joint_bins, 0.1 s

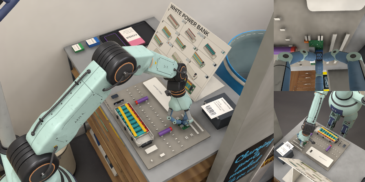R joints -11 43 83 -30 51 58, 567 22 34, 6 -36 -93, 88 -43 22, 15, tips 0 -17 133, 15 8 132, -11 6 133. Torso joints 275. Base. Camera 40 -531 1062, 32 59 -74, 88 -48 0

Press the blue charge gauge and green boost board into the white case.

128 127 130 127 127 129 1 128 128 128 128 128 128 128 128 128 128 128 128 128
